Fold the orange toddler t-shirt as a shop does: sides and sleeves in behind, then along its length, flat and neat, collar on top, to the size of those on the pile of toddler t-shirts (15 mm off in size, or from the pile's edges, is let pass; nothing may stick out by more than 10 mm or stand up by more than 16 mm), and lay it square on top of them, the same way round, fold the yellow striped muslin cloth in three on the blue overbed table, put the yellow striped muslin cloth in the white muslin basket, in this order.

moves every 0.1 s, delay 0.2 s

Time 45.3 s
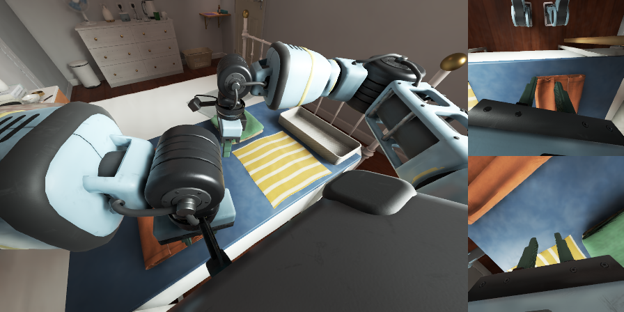C548 R493589332487599497481500598034e577538334 L483588272491599495405490469034e413528256 E469549

R494497491500496503500 L489499495500490498500
R495497490499497502500 L488499495499490498500
R495498489499496502500 L487499495499490498500
R495499489499496503500 L487499495499489498500
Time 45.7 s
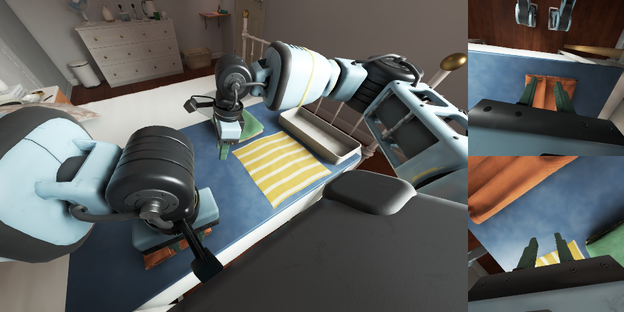C548 R490587328483598496475500597034e576538334 L478588269496600493411493455034e406529251 E469549

R495500489499496503500 L487499495499489498500
R496501489499497502500 L488500496499488497500
R496501488499497502500 L488500496499488497500
R497501487499498502500 L488499495500488497500e485499485
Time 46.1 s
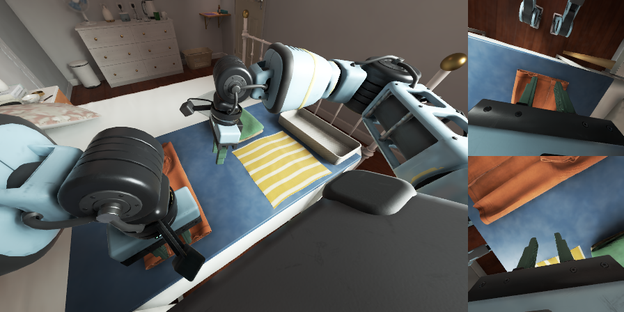C548 R488587323480598494470500595034e576539334 L472588267501600491420495440034e399530246 E469549

R498501486499498502500 L488499496500488498500
R499501485500498502500 L488500496499488498500
R499502484500498502500 L489500497499488497500
R500502484499497502500 L489500497499487497500
